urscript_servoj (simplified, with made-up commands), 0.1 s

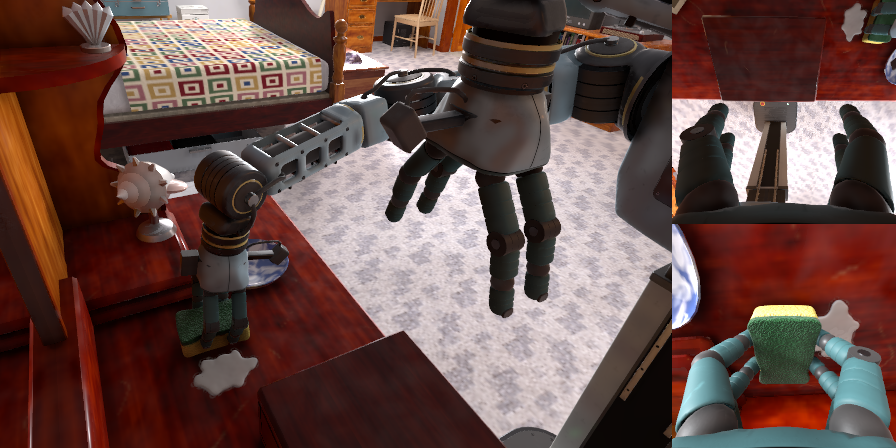R joints 72 42 -78 59 -105 73 112, 621 -346 37, 17 -1 -98, 8 100 0, 49, tips 19 -32 132, 19 33 131, -19 33 132, -19 -33 132. L joints 111 -6 -87 59 -72 101 -23, 468 -82 308, 0 0 -100, 0 -100 0, 112, tips 19 66 131, 19 -66 131, -19 -66 131, -19 66 131. Torso joints 712. Camera 714 124 519, -43 -71 -55, -87 48 6
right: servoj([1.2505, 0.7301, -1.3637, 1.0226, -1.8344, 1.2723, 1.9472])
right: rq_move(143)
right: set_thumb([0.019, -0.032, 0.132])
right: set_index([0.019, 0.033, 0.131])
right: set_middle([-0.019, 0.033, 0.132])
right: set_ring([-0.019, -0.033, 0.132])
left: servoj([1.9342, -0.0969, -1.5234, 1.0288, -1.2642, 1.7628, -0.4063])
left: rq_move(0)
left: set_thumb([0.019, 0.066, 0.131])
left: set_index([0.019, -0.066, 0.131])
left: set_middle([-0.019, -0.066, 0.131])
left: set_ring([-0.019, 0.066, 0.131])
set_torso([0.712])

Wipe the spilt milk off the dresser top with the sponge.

right: servoj([1.2503, 0.7311, -1.3641, 1.0241, -1.8360, 1.2703, 1.9476])
right: rq_move(177)
right: set_thumb([0.019, -0.028, 0.131])
right: set_index([0.019, 0.029, 0.131])
right: set_middle([-0.019, 0.028, 0.130])
right: set_ring([-0.019, -0.028, 0.131])
